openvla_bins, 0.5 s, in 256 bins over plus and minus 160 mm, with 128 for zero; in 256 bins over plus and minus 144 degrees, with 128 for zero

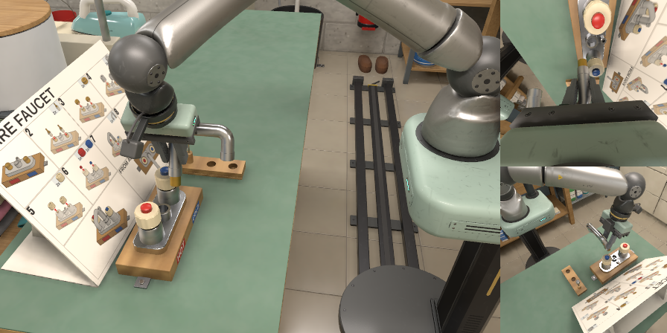R -134 -19 787, 7 53 84, -98 -10 15, 22. Camera 644, -1 -78 -62

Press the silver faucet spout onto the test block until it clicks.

106 163 126 144 129 126 0
